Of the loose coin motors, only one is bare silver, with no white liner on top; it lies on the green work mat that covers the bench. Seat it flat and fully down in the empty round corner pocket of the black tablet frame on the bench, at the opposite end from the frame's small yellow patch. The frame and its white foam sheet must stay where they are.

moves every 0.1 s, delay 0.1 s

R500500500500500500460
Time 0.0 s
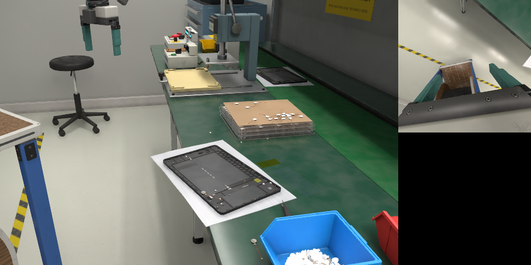C524 R428550514500600500583500444110

R504501493500499500460
R510502483500497500460
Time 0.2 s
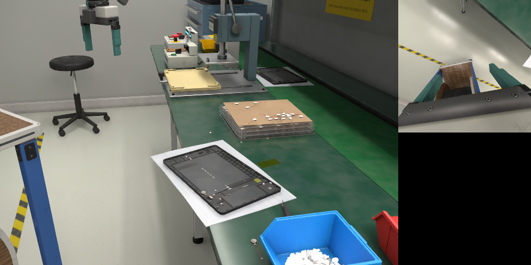C524 R428550513500600500583500445110

R517502472500495500500
R523503462500494500460
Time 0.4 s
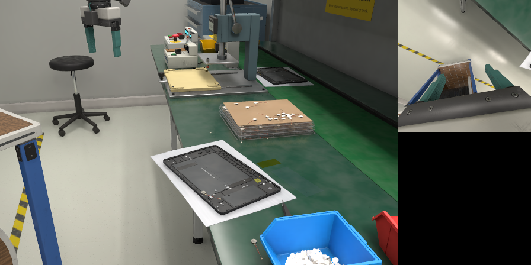C524 R431551509500600500585500447077

R526503456500494500460
R527503455499494500468
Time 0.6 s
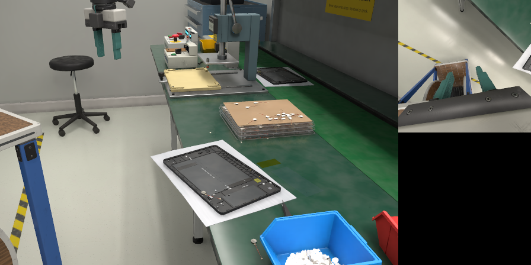C524 R437552500500600501587501451037

R527503455499494499500
R527503455499494499500
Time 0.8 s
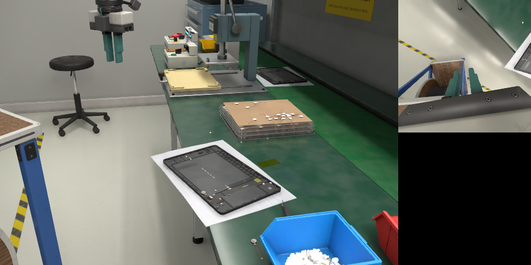C524 R443552490499600500589501455020

R527503454499494500500
R528502455500493500500
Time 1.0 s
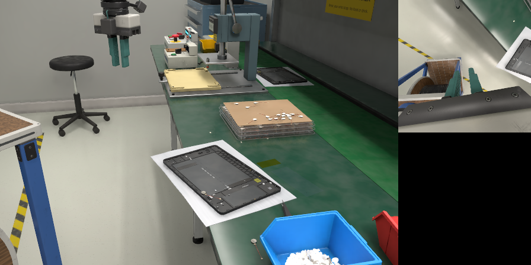C524 R449553480500600500591500459020

R527502455500493500500
R527503455499494500500
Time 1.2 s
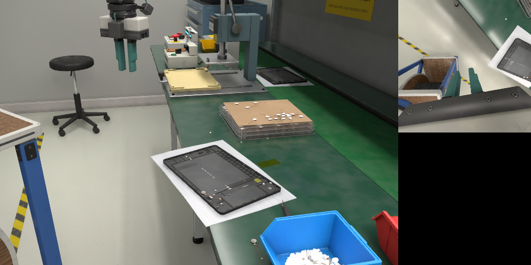C524 R455553471500600501593501464020

R527503455499494499500
R527502455499494499500
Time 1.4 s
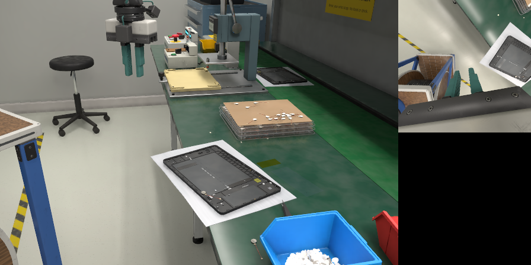C524 R462554461499600500595501469020

R527502455499494500500
R527503455500493500500
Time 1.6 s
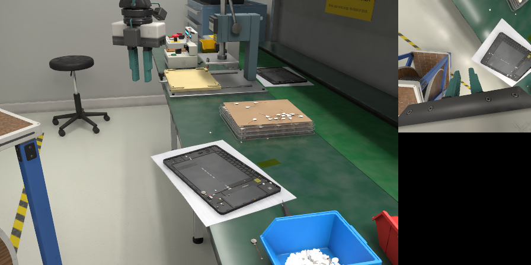C524 R468555451500600500596500473020

R527503455500493499500
R527503455499494499500
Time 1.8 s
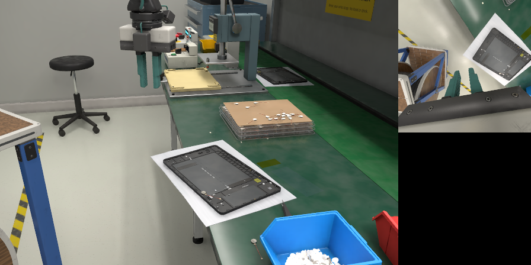C524 R474555441500600501598501478020

R527504456499494500500
R527504456500494500500
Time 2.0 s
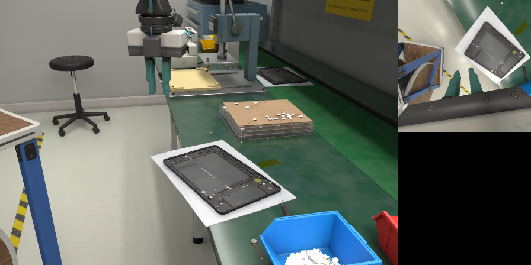C524 R480556431500600500599500483020

R527505455500494500500
R527505455499494500500
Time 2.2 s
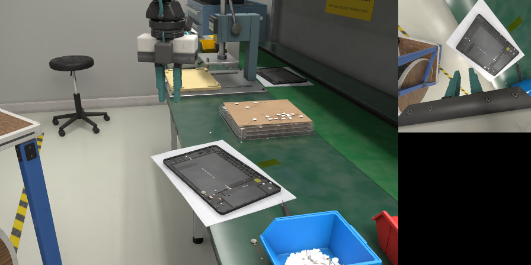C524 R486557422500600501599501488020

R527506456499494500500
R527507456500493499500
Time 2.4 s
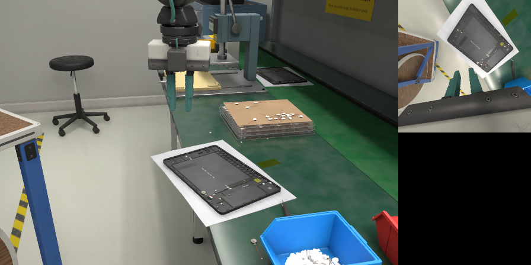C524 R493558412499600500600501492020

R526508456500493499500
R526509456499494499500
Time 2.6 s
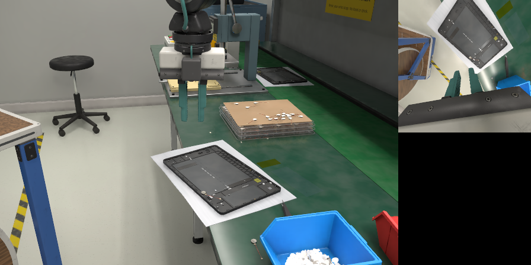C524 R499560402500600501600500498020

R526510456499494500500
R526513457500494500500
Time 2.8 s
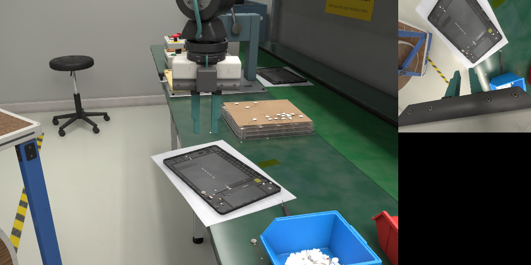C524 R505562393500600500600500502020

R526516458500494499500
R525520459500494499500
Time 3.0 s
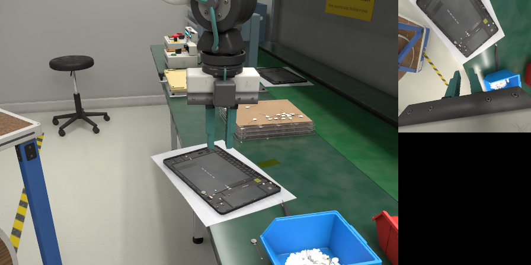C524 R511565383499600500600500507020

R521524465499494500500
R515527474499494500500
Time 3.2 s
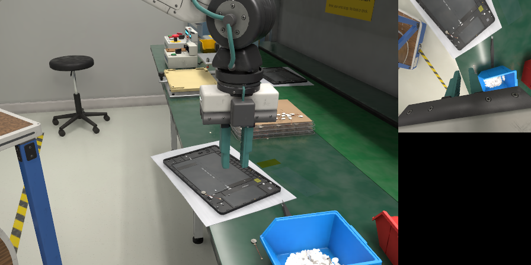C524 R516570375500600501599500512020

R509524484500496499500
R505519492500498499500
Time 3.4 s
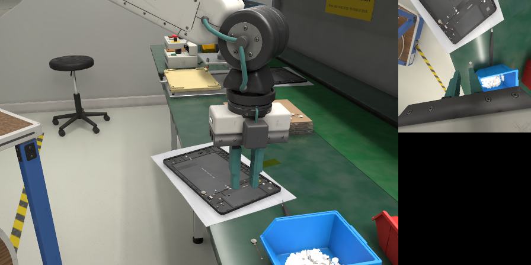C524 R519576370499600500599501516020

R502511498
R500505500499499500500
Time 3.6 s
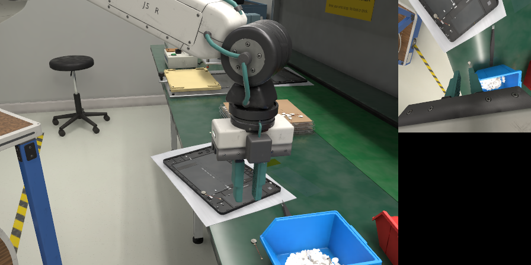C524 R520579369500600500599500517020

hold
hold
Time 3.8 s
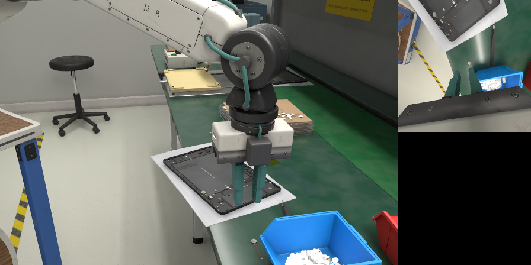C524 R520580369500600500598500518020

R501501500
R504508499
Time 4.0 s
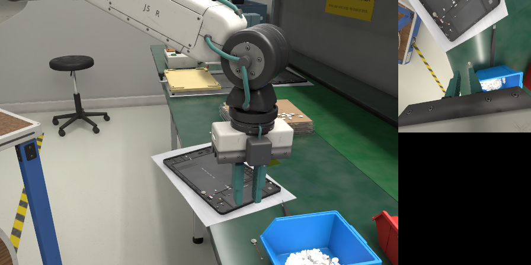C524 R520580369500600500598500518020

R506517497
R507524496
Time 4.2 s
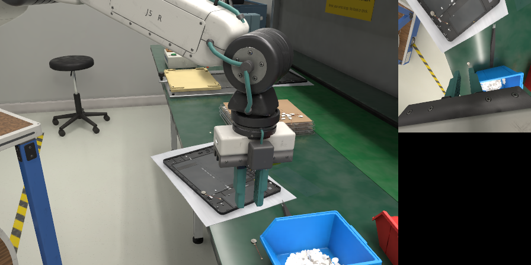C524 R521582368500600500598500518020

R506527497
R504527498
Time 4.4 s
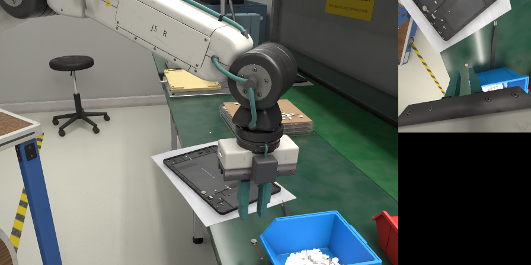C524 R522588367500600500598500518020

R503524498500499500500
R502519499
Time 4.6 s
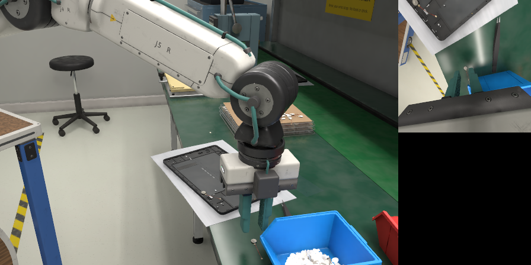C524 R523594367500600500598500518020

R500514500
R500509500
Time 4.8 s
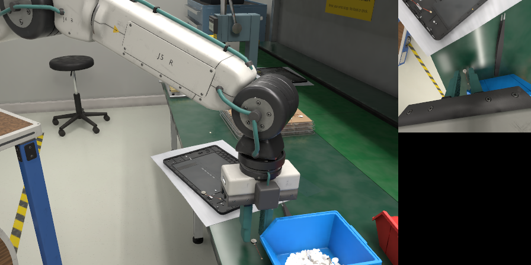C524 R524598367500600500598501519020

R500507500
R500504500
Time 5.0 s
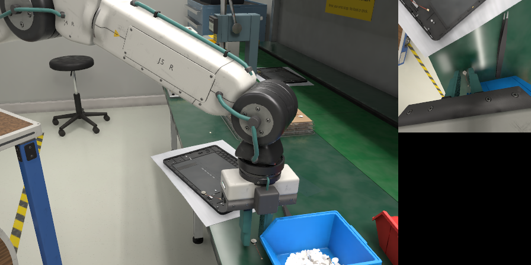C524 R524600367500600500598500519020

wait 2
R500500500
R500498500
hold
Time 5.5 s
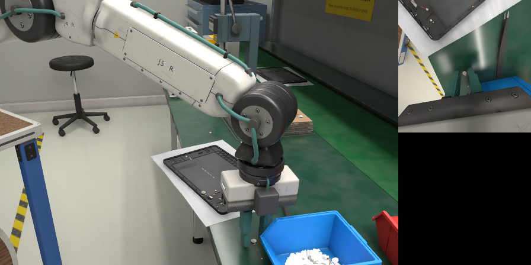C524 R524600367500600500598500519020

hold
hold
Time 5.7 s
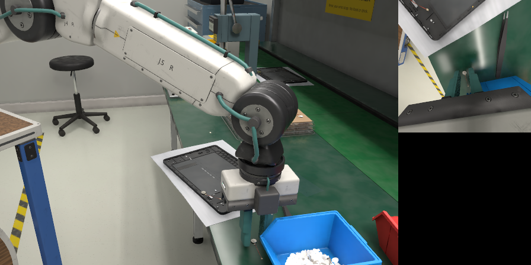C524 R524599367500600500598500519020

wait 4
R499501500
hold
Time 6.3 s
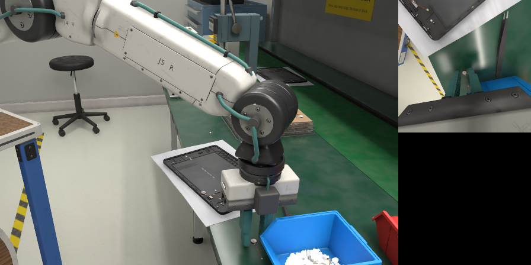C524 R524599367500600500598500519020

R500500500
hold
hold
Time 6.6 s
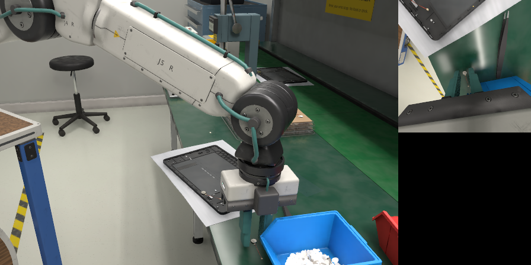C524 R524600367500600500598500519020

R500500500500500500488
hold
hold
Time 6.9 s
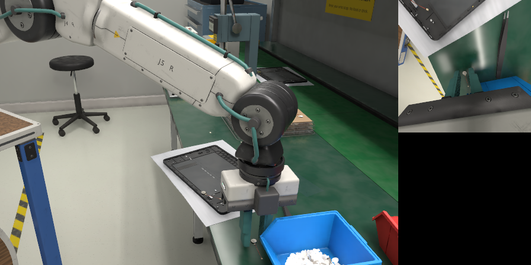C524 R524600367500600500598500519020

hold
hold
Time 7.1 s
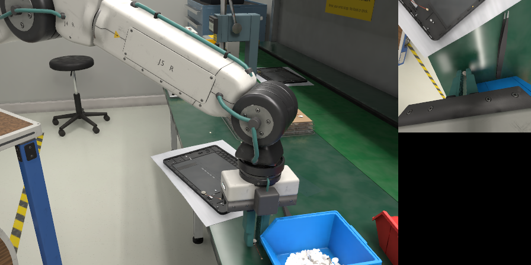C524 R524600367500600500598500519009

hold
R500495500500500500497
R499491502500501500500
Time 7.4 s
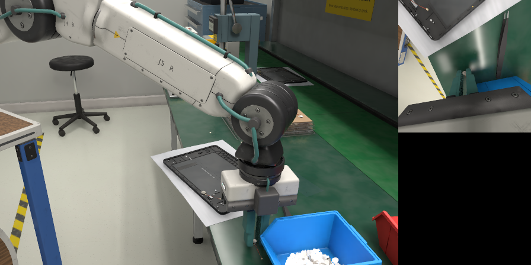C524 R524600367500600500598500519008

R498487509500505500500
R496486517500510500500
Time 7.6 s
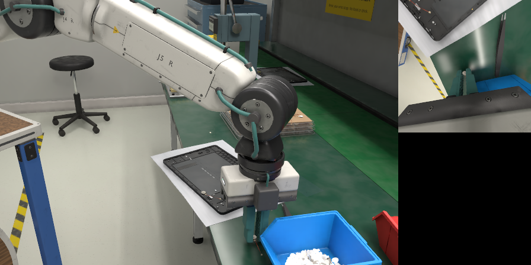C524 R523597368500600500599500517009

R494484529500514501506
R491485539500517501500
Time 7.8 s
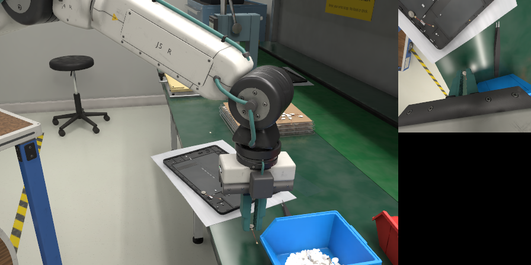C524 R522594372500600500600500508009

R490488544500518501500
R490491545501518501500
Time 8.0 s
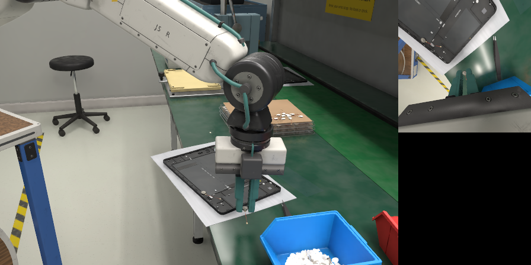C524 R520591381499600499600501494010

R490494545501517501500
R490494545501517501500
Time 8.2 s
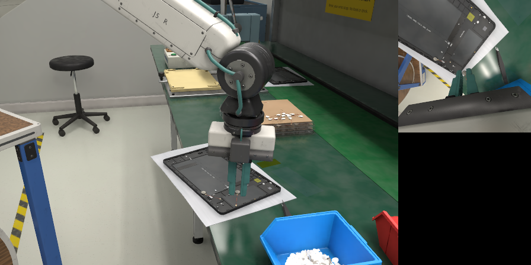C524 R518589391498600500598502481010

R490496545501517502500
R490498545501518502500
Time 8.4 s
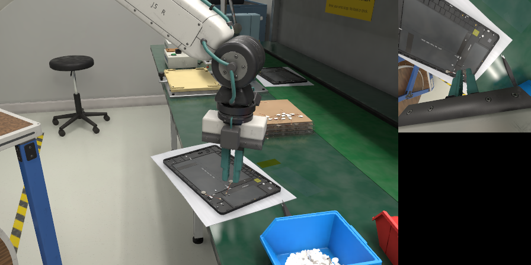C524 R515588401498600501595503468010

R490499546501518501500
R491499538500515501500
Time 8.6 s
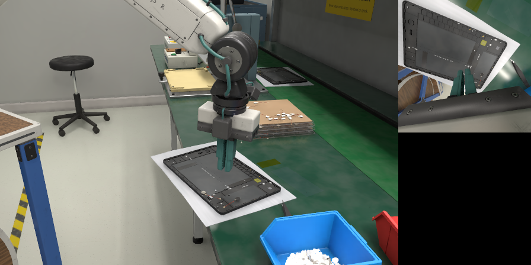C524 R513588411497600502589504455005

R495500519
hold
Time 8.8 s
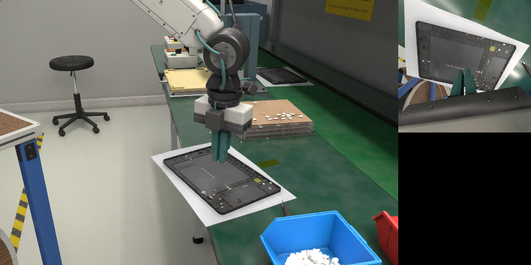C524 R511588418496600502585504447005

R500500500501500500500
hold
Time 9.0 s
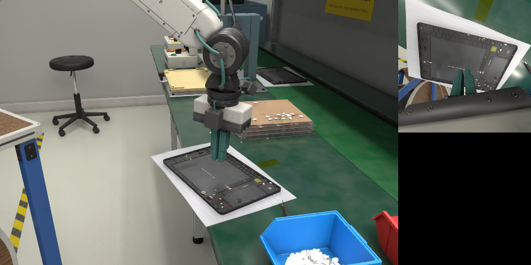C524 R511588419496600502585504447005

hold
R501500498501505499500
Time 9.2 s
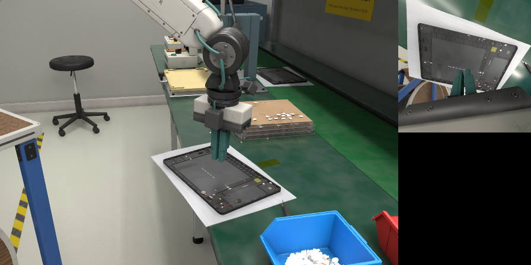C524 R511588419496600502585504447005

R502500495502511498500
R502500493503515497500
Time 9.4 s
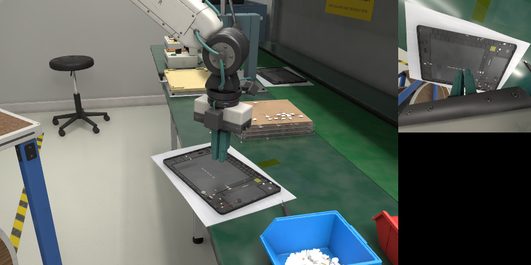C524 R511588418497600503582504442005

R503500491503517497500
R503499491503518496500
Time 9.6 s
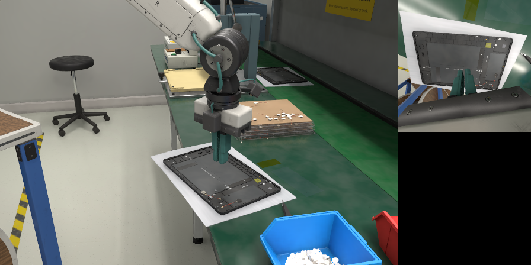C524 R512588416500600506574504433005

R503500491503518496500
R503499490502517496500
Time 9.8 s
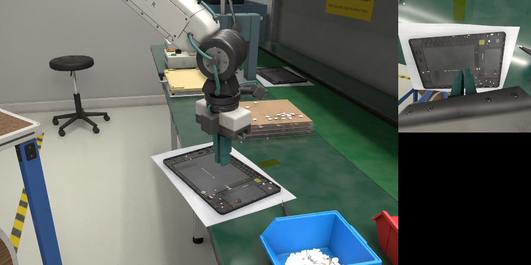C524 R513588415504600508564504423005

R504500490502517496500
R504499491502518496500
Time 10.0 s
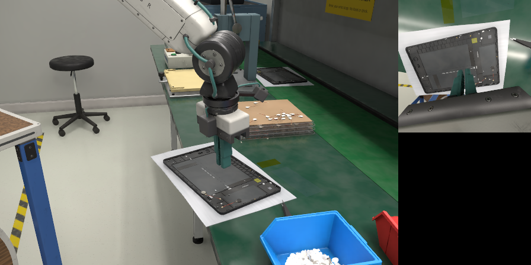C524 R513588412508599509554503416005

R504500491502518495500
R503500491501518495500
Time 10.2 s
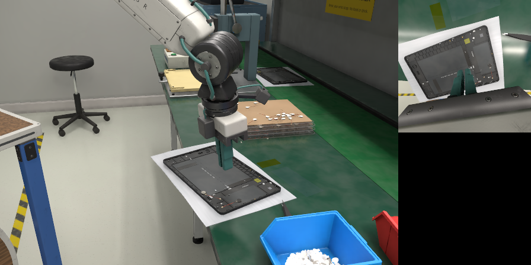C524 R514588410512599509541503409005

R503500491501518496500
R503500491501518495500
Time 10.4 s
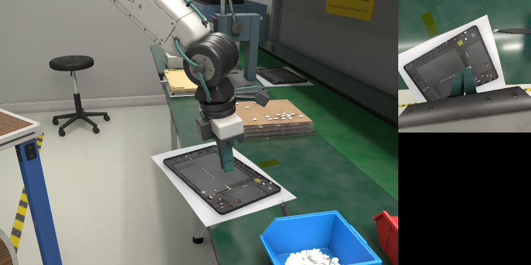C524 R515588408517598508529503404005

R503500491500518495500
R503500491499517495500
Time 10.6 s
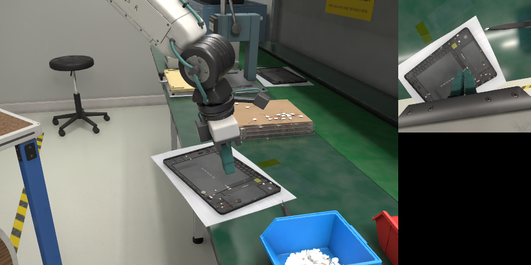C524 R516588406522597506515503401005

R503501491499517496500
R504501491500518496500
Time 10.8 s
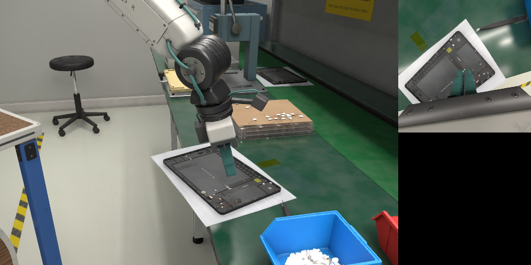C524 R517588404525597502502502400005

R504500491499518495500
R503500490498518495500
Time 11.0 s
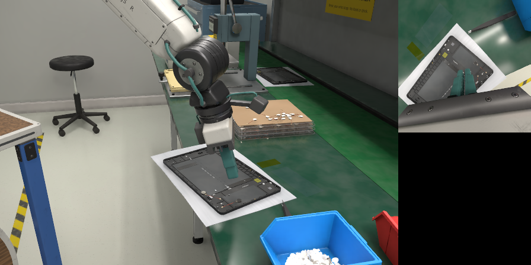C524 R518589402529596498488502401005

R503501491498518495500
R504502491498517496500
